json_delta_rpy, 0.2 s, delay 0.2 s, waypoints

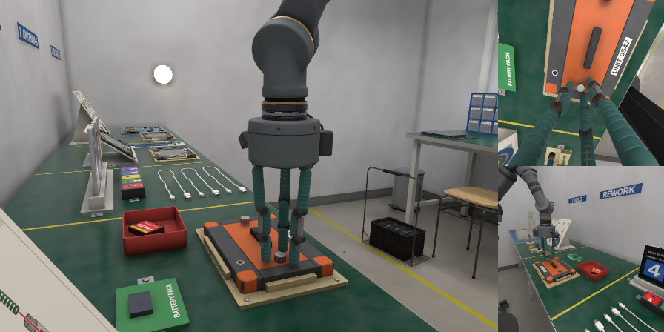R 483 96 45, 0 0 -100, 6 -100 0, 32. Base. Camera 398 581 286, 26 -94 -22, -96 -27 0

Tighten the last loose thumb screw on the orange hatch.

{"arm": {"position": {"x": 8.9, "y": -13.1, "z": 20.0}, "rotation": {"roll": -0.1, "pitch": -0.2, "yaw": 30.5}}, "base": {"forward": -0.1, "left": 0.0, "turn_left": 0.0}}
